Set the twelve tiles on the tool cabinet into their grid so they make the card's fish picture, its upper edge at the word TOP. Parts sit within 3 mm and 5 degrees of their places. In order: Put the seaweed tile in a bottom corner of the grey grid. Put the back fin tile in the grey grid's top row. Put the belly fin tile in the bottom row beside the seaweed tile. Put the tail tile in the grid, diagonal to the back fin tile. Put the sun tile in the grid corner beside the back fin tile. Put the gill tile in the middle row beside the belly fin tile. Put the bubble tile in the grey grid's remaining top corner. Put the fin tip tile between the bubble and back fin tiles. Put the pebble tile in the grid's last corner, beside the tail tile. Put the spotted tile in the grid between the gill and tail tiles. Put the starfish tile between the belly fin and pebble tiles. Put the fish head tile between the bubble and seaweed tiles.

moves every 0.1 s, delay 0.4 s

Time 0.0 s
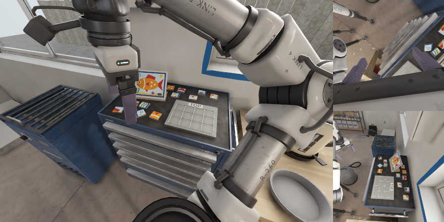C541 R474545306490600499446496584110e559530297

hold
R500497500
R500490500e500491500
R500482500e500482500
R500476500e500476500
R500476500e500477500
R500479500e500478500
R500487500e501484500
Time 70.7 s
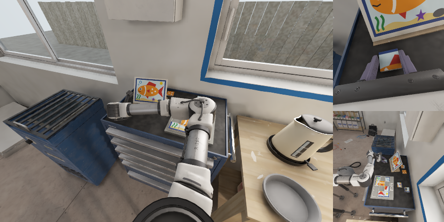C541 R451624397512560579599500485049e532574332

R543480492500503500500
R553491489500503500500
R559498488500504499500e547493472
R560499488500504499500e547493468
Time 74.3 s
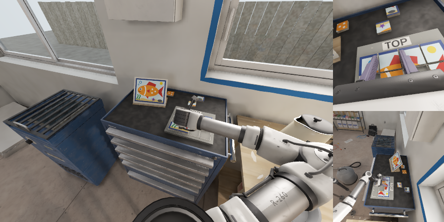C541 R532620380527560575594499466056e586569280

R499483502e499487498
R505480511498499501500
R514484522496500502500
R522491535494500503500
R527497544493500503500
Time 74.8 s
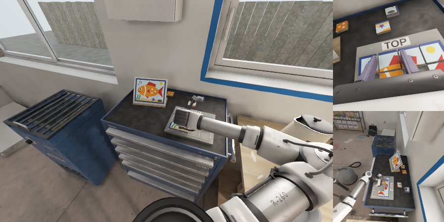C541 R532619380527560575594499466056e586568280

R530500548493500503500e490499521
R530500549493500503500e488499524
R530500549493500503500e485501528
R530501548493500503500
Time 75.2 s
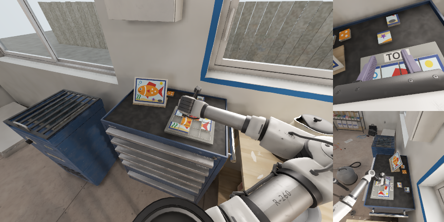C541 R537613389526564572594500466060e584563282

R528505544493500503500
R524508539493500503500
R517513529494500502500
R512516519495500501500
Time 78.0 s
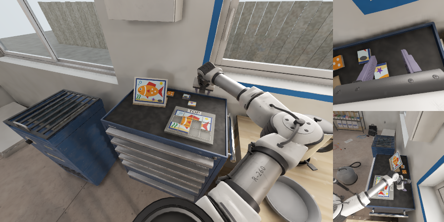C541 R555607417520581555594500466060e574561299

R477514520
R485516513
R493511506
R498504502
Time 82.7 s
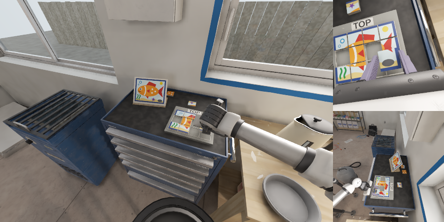C541 R548615350520580556594500467049e590557244

hold
R500502500
R500505500
R500508500
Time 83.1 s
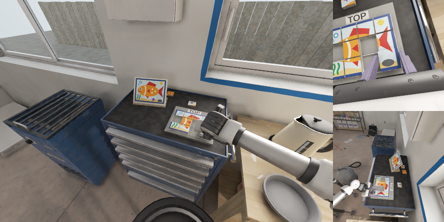C541 R548618347520581556594500467049e590559242

R500508500
R500506500
R500504500
hold
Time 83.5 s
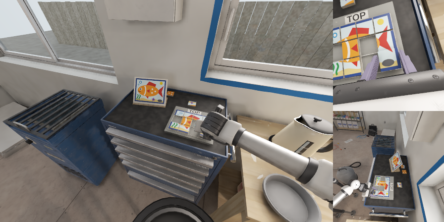C541 R548619347519581556594500467049e591559242

hold
R500500500500500500510
R500500500500500500507
hold
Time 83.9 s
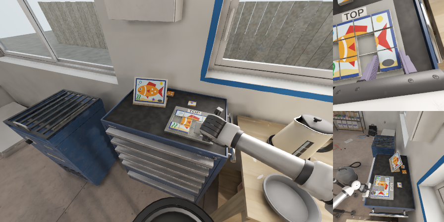C541 R548621347519581556594500467049e591561243

hold
hold
hold
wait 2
R500491500
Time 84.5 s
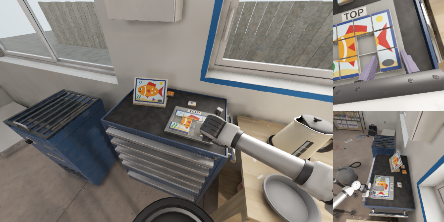C541 R548622347519581556594500467056e591561242

R500483501500499500509
R499479505501495500500
R498481510501490500518
R497487515502486499500e499497498
R496495520503483499500
R495499521504481500500
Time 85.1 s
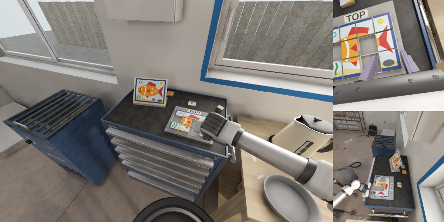C541 R548618347519581556595500467056e591559242

R495500522504481500500
R496500521504481500500
R495500521503481500500
R495499521503482501500
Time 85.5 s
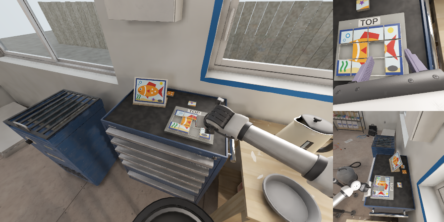C541 R547613353509579560599500485074e590559241

R495499521503481501500
R495500521504481501500
R496500520504481501500
R495500520503481501500
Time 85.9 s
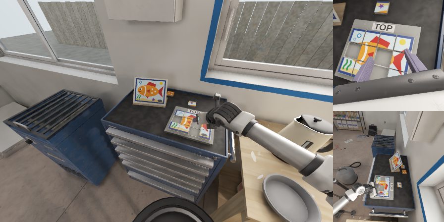C541 R545613362492576565599500512074e592564243

R496499520503481501500
R496499521503481502500
R496499521503481502500
R496498520503481502500
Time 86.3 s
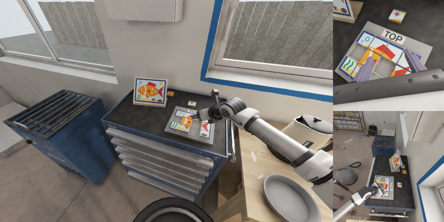C541 R543613370474573563593500538074e593571249

R496497520503481502500
R496497520503481502500
R496497520503481502500
R496497518502482502500
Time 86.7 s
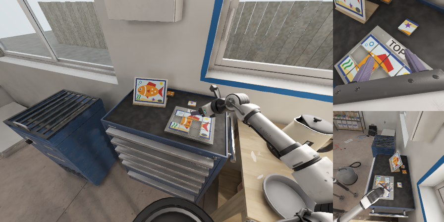C541 R541613380454569555577501564074e592584261

R497498516502482503500
R497498512502484503500
R498499508502488502500
R499499504501493501500
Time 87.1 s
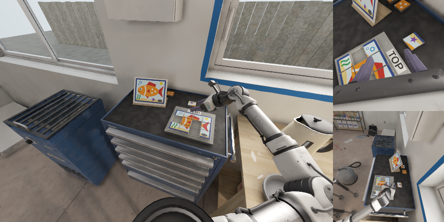C541 R539611388438566543557500582074e588589276

hold
hold
hold
B504501501
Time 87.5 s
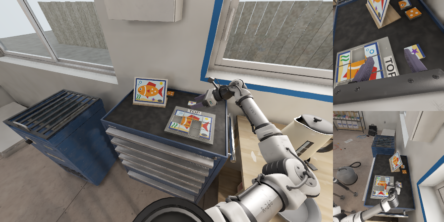C541 R538611392429563532541500591074e584591284

B516505505
B532510511
B544515515
B548516517
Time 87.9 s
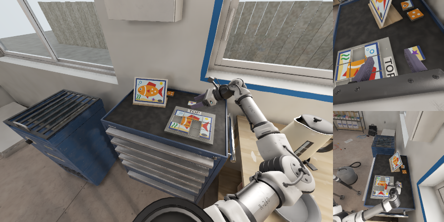C541 R538611393428562530539500592074e583591286

B544515515
B531510511
B514505504
hold
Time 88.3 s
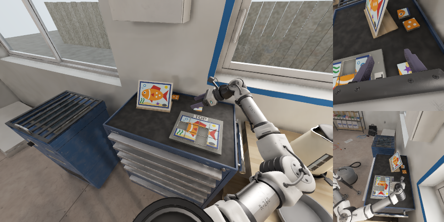C541 R538611392428563530539500592074e584591285

hold
hold
hold
hold
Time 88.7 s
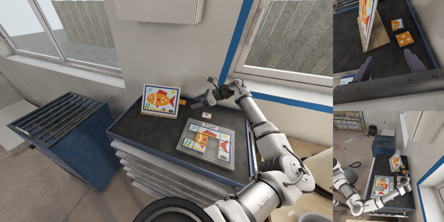C541 R538611392428563530539501592074e584591285

hold
R491504513
R482509529
R474511541500500499500
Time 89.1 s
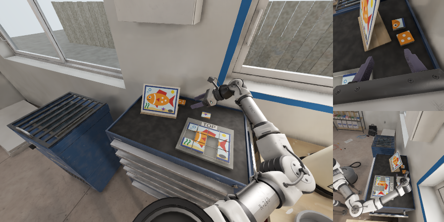C541 R538611392428563530539500592074e584591285

R472510544
R476512537499501499500
R484515526499501499500
R493511513
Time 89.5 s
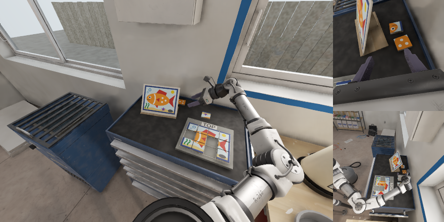C541 R534613400428563530538500592074e581591290

hold
hold
hold
R499505500
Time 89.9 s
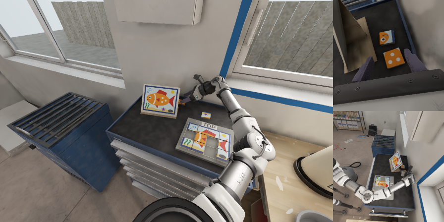C541 R525618413429564529539501592074e571590305

R499511500
R500512499
R500509500
R500505500
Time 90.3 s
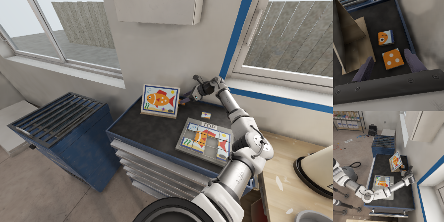C541 R525619413429564530539500592074e570591306

R500504500
R500504500
R500504500
R500503500
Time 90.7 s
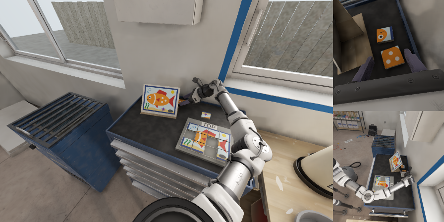C541 R525623413429564530539500592074e570593305

hold
R500501500500500499460
R500500500500500499460
R500500500500500500460
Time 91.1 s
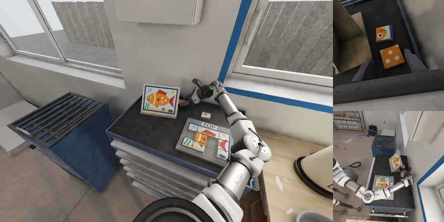C541 R525624413429564530539500592074e570594305

hold
R500500500500500500460
R500500500500500500460
R500500500500500500490
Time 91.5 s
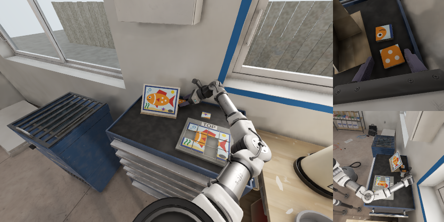C541 R525625413430565530539500592063e570594305

R500500500500500500490
R500500500500500500490
hold
hold
hold
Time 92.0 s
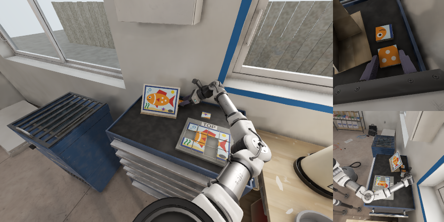C541 R525625413430564530539500592049e570594305

hold
R500490500
R500480499
R502472497500505500500
R504473495500510500500
R506481492500515500500
R507491490500519500500
R508498488500521501500
R508499488500520501500
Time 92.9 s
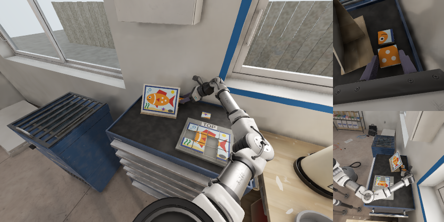C541 R525618413430565531541500591049e572591304

R508500488500520500500
R508500488500521500500
R508500487500521500500
R508500486499520500500
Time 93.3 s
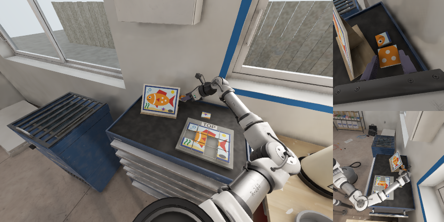C541 R528613409440564548563500578049e580587292

R508500486499520500500
R508500487500521500500
R507501486500521500500
R508501485499521500500
